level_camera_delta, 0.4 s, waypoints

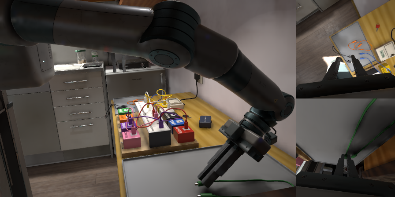R 125 367 518, -70 70 -15, 22 2 -97, 11. L -179 188 1343, -1 100 0, 98 1 -18, 46. Base. Camera 400, -2 26 96, 100 6 0

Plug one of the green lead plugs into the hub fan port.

R490422533534475504489 L499500500 B500500500
